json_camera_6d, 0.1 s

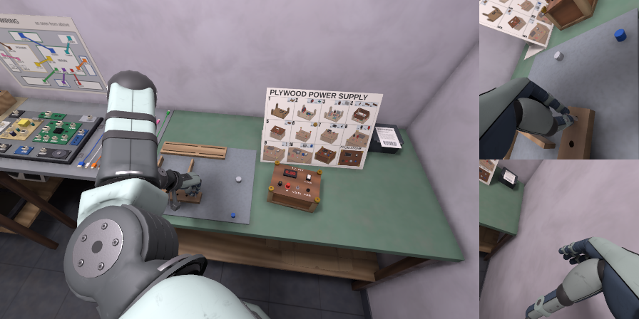R 521 277 57, 0 62 79, 69 -57 45, 81, tips 13 -10 103, 18 89 104, 3 90 105, -11 90 102. L -160 119 814, 0 62 79, -73 53 -42, 0, tips 12 -32 104, 14 -46 106, 6 -37 58, -8 -33 52. Base. Head 43 52. Camera 765, 0 -62 -79
{"right": {"position": [0.521, 0.277, 0.057], "rotation": [-0.727, -0.541, 0.422, 0.687, -0.573, 0.448], "gripper": 0.081, "thumb": [0.013, -0.010, 0.103], "index": [0.018, 0.089, 0.104], "middle": [0.003, 0.090, 0.105], "ring": [-0.011, 0.090, 0.102]}, "left": {"position": [-0.160, 0.119, 0.814], "rotation": [0.680, 0.575, -0.455, -0.733, 0.534, -0.420], "gripper": 0.000, "thumb": [0.012, -0.032, 0.104], "index": [0.014, -0.046, 0.106], "middle": [0.006, -0.037, 0.058], "ring": [-0.008, -0.033, 0.052]}, "base": [0.000, 0.000, 0.000], "head": [0.757, 0.906]}

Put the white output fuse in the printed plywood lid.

{"right": {"position": [0.521, 0.277, 0.057], "rotation": [-0.727, -0.542, 0.421, 0.687, -0.573, 0.448], "gripper": 0.081, "thumb": [0.013, -0.010, 0.103], "index": [0.018, 0.089, 0.104], "middle": [0.003, 0.090, 0.105], "ring": [-0.011, 0.090, 0.102]}, "left": {"position": [-0.160, 0.098, 0.785], "rotation": [0.680, 0.575, -0.455, -0.733, 0.535, -0.420], "gripper": 0.000, "thumb": [0.013, -0.041, 0.102], "index": [0.015, -0.036, 0.103], "middle": [0.006, -0.037, 0.056], "ring": [-0.008, -0.033, 0.051]}, "base": [0.000, 0.000, 0.000], "head": [0.756, 0.906]}
